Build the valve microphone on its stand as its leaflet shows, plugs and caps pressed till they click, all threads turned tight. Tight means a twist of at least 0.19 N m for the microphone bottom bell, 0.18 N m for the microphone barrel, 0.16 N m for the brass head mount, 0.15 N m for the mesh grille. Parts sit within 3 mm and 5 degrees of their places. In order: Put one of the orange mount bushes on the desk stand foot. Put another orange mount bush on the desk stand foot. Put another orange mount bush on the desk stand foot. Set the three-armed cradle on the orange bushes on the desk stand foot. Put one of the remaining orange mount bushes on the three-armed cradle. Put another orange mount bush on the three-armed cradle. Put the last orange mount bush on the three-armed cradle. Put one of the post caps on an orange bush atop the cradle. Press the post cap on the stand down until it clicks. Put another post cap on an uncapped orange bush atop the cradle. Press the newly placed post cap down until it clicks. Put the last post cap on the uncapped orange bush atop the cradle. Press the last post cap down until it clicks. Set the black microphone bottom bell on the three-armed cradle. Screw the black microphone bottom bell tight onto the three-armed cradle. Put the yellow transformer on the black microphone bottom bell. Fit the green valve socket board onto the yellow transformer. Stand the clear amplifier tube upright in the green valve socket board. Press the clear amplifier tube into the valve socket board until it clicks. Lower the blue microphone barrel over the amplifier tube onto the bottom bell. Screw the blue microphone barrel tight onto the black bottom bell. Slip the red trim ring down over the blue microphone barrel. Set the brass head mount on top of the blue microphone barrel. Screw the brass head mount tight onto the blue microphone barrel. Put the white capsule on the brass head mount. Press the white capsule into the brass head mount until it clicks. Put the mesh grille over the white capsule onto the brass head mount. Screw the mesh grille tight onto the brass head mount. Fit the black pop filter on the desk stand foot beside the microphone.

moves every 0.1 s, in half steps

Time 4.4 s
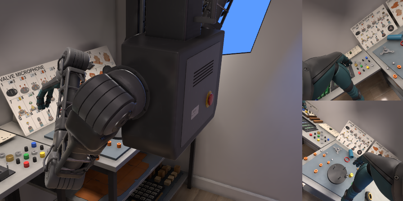C521 R495619600500600501412500547096t515488623i521606624m504606625r487607622e567502562 L418615526500600500589500454096t515512623i521394624m504394625r487393622e443629447

hold
R500494500 L500494500
R500480500e498480499 L500480500e500482500
R500462500e500464500 L500462500e500464500
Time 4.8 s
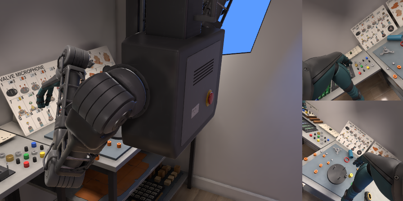C521 R495616600500600501412500547096t515488623i521606624m504606625r487607622e567501561 L418613525500600500589500454096t515512623i521394624m504394625r487393622e443628448

R500450500e500452500 L499450502e499452502
R500448500e499450494 L500448500e498452503
R500452500e498452496 L500450500e498454503
R500462500e501460506 L500462500e501458498
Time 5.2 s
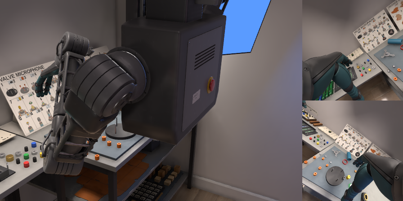C521 R495606600500600501412500547096t515488623i521606624m504606625r487607622e567490560 L418602526500600501589500454096t515512623i521394624m504394625r487393622e443618448

R500478500e503476512 L500480500e503472492
hold
hold
hold
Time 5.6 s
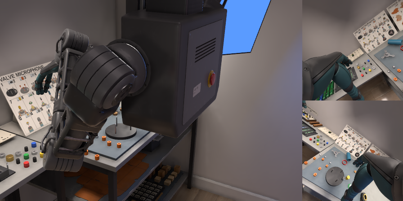C521 R495604600500600501412500547096t515488623i521606624m504606625r487607622e567488562 L418601525500600500589500454096t515512623i521394624m504394625r487393622e443615447

hold
hold
B500498496
B500493488
B500485476
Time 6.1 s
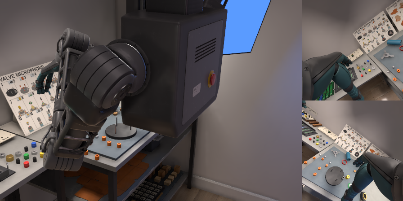C521 R497604600500600500412500548096t515488623i521606624m504606625r487607622e569487562 L419601527500600500588500452096t515512623i521394624m504394625r487393622e443615449

B500478463
B501471452
B502465442
B504459434
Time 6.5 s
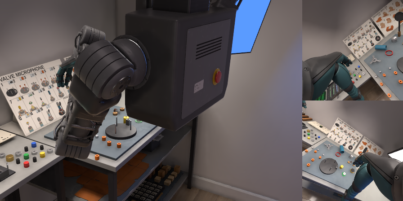C521 R519604611500600501419500559096t515488623i521606624m504606625r487607622e586487564 L433601548500600500581500442096t515512623i521394624m504394625r487393622e447615468

B506455427
B509452422
B512451418
B516451416
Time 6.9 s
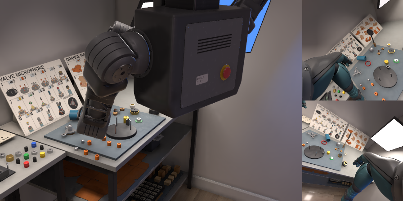C521 R559604625500600501434499575096t515488623i521606624m504606625r487607622e614488564 L462601583500600500567500426096t515512623i521394624m504394625r487393622e457615501

B518452417
B520454420
B522458424
B522463429
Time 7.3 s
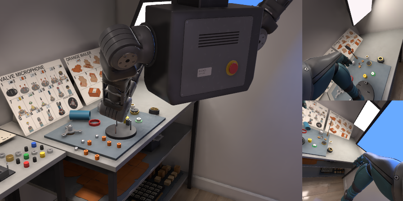C521 R599604633500600501452499588096t515488623i521606624m504606625r487607622e639488561 L495601614500600500548500412096t515512623i521394624m504394625r487393622e471615535

B521468437
B519474446
B516480456
B512486467
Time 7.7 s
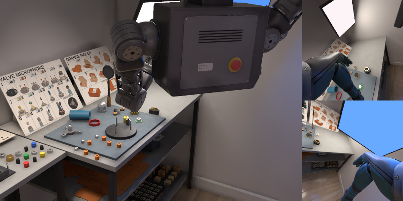C521 R625604634500600501467499594096t515488623i521606624m504606625r487607622e653488556 L519601632500600500533500406096t515512623i521394624m504394625r487393622e483615558

B508491479
B504496491
hold
hold
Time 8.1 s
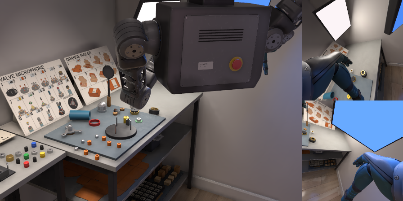C521 R631604634500600500471500596096t515488623i521606624m504606625r487607622e655487555 L524601636500600500530500404096t515512623i521394624m504394625r487393622e486615563

hold
hold
hold
hold
hold
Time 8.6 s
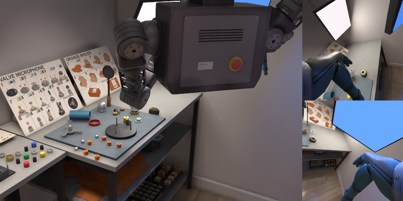C521 R631604633500600500471500596096t515488623i521606624m504606625r487607622e655487555 L524601635500600500530500405096t515512623i521394624m504394625r487393622e486615563

R496502502500498500500
R489506505500494500500
R481512509501492498500
R472518512501488498500
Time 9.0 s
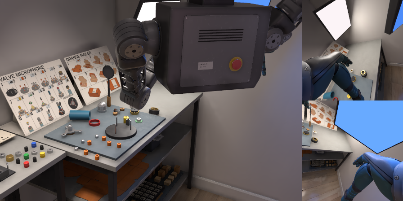C521 R628606635501600501467500594096t515488623i521606624m504606625r487607622e656488557 L524601635500600500530500405096t515512623i521394624m504394625r487393622e486615563

R463522513501484498500
R455526515501482498500e524530539
R448530517504480498500e529540543
R441532517504478498500e532548548
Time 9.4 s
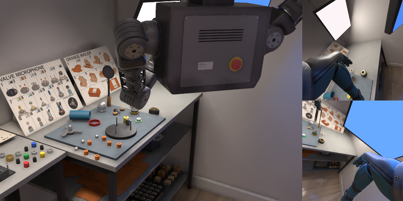C521 R619612638502600503454499589096t515488623i521606624m504606625r487607622e660494565 L524601635500600500530500405096t515512623i521394624m504394625r487393622e486615563

R436532518506476499500e531554549
R430534516504476501500e533562550
R426534514506476502500e534572549
R425532512506476502500e536580546
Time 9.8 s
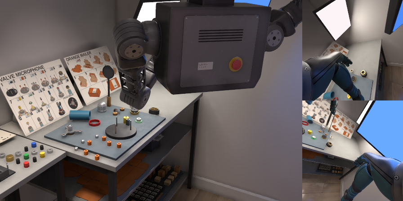C521 R604618641501600506440496580096t515488623i521606624m504606625r487607622e667506576 L524601635500600500530500405096t515512623i521394624m504394625r487393622e486615563

R427528512506478502500e535590540
R431526510505480503500e534596532
R435522508507482505500e530602524
R443520508507484505500e527608514
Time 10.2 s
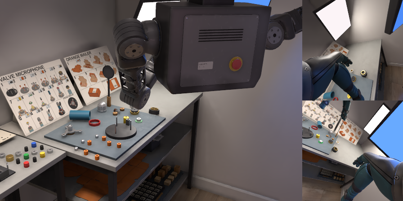C521 R590624644498599510430492571096t515488623i521606624m504606625r487607622e673525583 L524601635500600500530500405096t515512623i521394624m504394625r487393622e486615563

R453518508505488503500e524612505
R465516507503490502500e523610492
R480512508503492502500e520610480
R494514508e516610467
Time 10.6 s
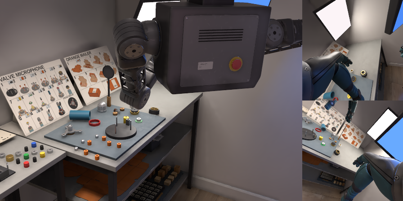C521 R584627645496599512425489566096t515488623i521606624m504606625r487607622e678548582 L524601635500600500530500404096t515512623i521394624m504394625r487393622e486615563

R505514506e510602458
R522518504497498500500e507598446
R533518502497498500500e503590438
R545520495496500499500e500578431
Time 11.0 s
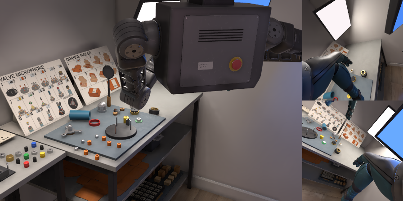C521 R589630646495599510425490565096t515488623i521606624m504606625r487607622e679568572 L524601635500600500530500405096t515512623i521394624m504394625r487393622e486615563

R555522492495502497500e497568429
R563524488495502497500e492562425
R566524483495502497500e490552424
R568524477494502498500e488542425
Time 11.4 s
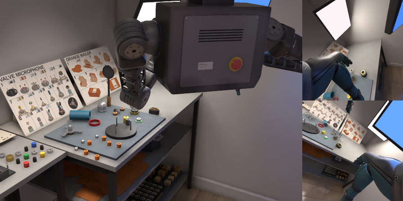C521 R602635642497600506426494567096t515488623i521606624m504606625r487607622e678580556 L524601635500600500530500404096t515512623i521394624m504394625r487393622e486615563

R567522475494502498500e487534429
R564522472495502497500e486526433
R560520471495502497500e486520441
R553516474495502497500e487514449
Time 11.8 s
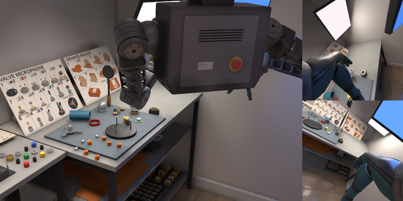C521 R615639636499600502427497568096t515488623i521606624m504606625r487607622e675586542 L524601635500600500530500404096t515512623i521394624m504394625r487393622e486615563

R546512477e489510457
R538510478497500498500e490506466
R530508482e491504474
R520506490498500499500e494502484
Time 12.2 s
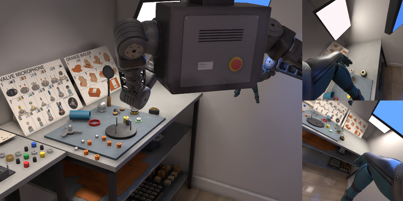C521 R622641632500600501427499568096t515488623i521606624m504606625r487607622e673588534 L524601635500600500530500404096t515512623i521394624m504394625r487393622e486615563

R509504494
hold
hold
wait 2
Li498500500m500512501r500507501
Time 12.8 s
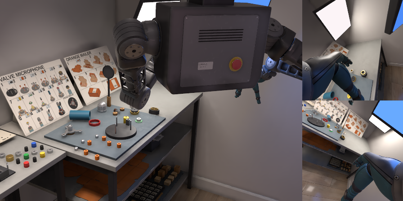C521 R623642632500600500427500568096t515488623i521606624m504606625r487607622e673588533 L524601635500600500530500405096t515512623i521394624m504394625r487393622e486615563

Li496500500m500543488r500533498
Li495500500m501558464r502561474
Lm502542455r502553453
Li498500500m502518467r504527451
